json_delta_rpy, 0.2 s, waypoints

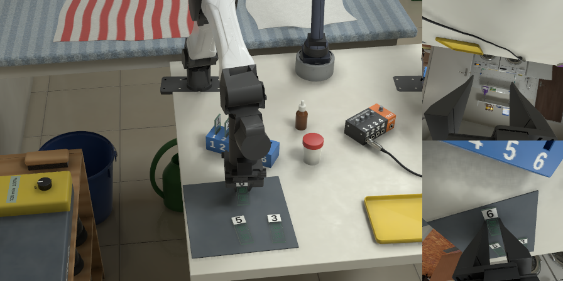R 465 -192 16, 18 1 -98, -5 100 0, 25. L 351 294 117, 89 -3 -45, 4 100 0, 75. Camera 1563 -203 1031, -78 -4 -63, -3 100 -2

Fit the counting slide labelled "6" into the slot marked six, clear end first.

{"right": {"position": {"x": -1.9, "y": -0.8, "z": 0.4}, "rotation": {"roll": -0.3, "pitch": 0.4, "yaw": -0.6}, "grip": 0.20}, "left": {"position": {"x": 0.0, "y": -0.1, "z": 0.0}}}
